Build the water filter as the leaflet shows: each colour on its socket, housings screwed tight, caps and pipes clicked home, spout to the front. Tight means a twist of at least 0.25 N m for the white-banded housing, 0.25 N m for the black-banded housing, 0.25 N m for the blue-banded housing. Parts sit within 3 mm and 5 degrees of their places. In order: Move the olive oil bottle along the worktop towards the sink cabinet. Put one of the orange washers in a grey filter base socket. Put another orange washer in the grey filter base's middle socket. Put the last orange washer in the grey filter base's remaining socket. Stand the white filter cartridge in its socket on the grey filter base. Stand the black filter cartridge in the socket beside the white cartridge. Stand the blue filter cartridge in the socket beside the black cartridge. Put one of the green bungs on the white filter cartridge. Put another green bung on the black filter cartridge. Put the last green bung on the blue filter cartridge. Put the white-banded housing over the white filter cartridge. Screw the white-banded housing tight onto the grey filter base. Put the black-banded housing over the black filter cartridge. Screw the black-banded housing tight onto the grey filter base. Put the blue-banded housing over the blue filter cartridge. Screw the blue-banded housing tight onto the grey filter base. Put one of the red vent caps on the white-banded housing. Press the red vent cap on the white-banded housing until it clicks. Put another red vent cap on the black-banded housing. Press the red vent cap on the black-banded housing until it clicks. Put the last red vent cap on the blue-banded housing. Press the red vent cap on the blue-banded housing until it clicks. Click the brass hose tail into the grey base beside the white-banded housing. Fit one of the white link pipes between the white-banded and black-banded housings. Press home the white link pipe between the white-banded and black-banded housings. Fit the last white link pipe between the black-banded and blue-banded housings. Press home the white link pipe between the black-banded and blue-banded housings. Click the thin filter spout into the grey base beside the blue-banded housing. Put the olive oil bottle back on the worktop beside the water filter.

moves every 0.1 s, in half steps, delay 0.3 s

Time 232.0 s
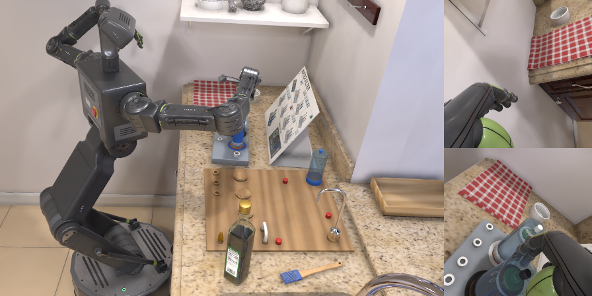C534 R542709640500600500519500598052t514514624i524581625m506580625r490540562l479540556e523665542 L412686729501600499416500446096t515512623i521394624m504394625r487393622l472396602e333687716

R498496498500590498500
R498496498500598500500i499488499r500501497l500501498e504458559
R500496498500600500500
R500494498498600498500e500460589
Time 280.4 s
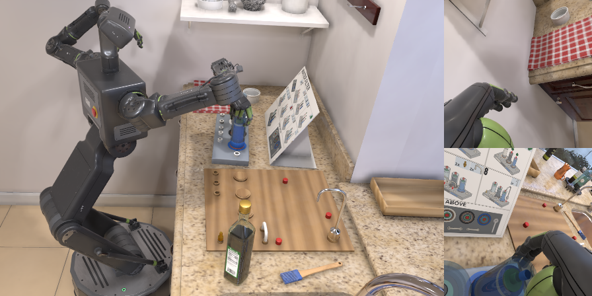C534 R540709616500600501563501422052t513512624i524579625m506579625r490542556l478541551e520644564 L412686729501600499416500446096t515512623i521394624m504394625r487393622l472396602e333687716

R504492498498532500500t507522497e491486525
hold
hold
hold
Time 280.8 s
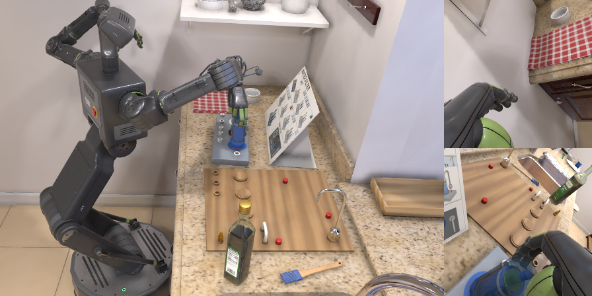C534 R540709616500600500513500401052t512513624i524580625m506580625r490543556l478541551e518641572 L412686729501600499416500446096t515512623i521394624m504394625r487393622l472396602e333687716

R500498498500500500500
hold
hold
R502498498
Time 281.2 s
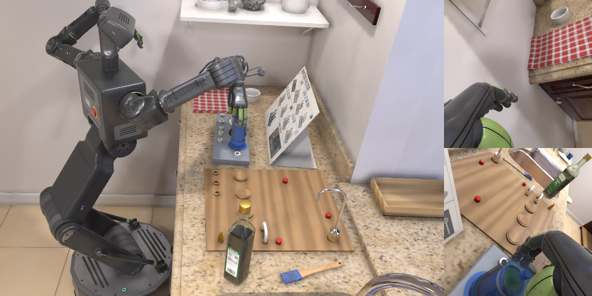C534 R540709616500600501512501401052t514513624i524580625m506579625r490543556l478541551e518641572 L412686729501600499416500446096t515512623i521394624m504394625r487393622l472396602e333687716

R500500498500500500500
hold
hold
hold
R504496498498502502500t504519497i499492499m500492498
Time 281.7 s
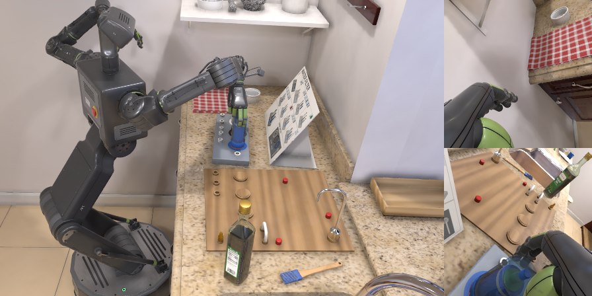C534 R540710616501600501512501401052t515513624i524580625m506579625r490543556l478541551e518640572 L412686729501600499416500446096t515512623i521394624m504394625r487393622l472396602e333687716

R504492498498504504500t502508500i500497500m500497500
Rt500499500i500501500m500501500
R504494498498498502500t501497500i500503500m500503500
R502494500498478500500t501496500i500505500m500504500
R498496500500452502500t501495500i500506500m500506500r500500503l500500502
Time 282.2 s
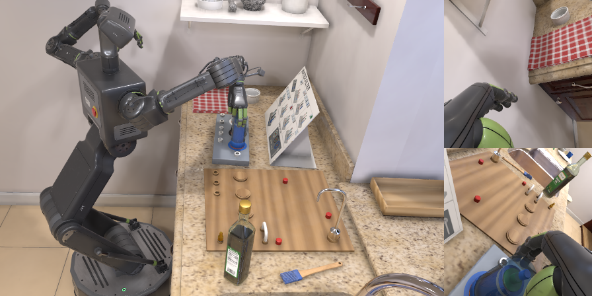C534 R540709616500600501510501401053t514512625i524580626m506580625r490543556l478541551e518641572 L412686729501600499416500446096t515512623i521394624m504394625r487393622l472396602e333687716

R496498498500428502500t500497500r500499504l500499503
R498498498500412502500r500498507l501498506e493490449
R498498498502404500500l500499503
R498500496502404500500r500500504
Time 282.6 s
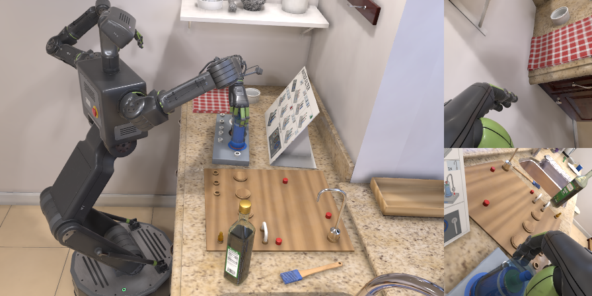C534 R541709616500600500535500406064t515507625i524586626m506585625r490542557l478541552e518640568 L412686730501600499416500446096t515512623i521394624m504394625r487393622l472396602e333687716

R498500498500404500500r500500502l500500502
R498498498500402500500r500500502e498542405
R500498498500404502500
R500500496500402502500r500500501l500500502
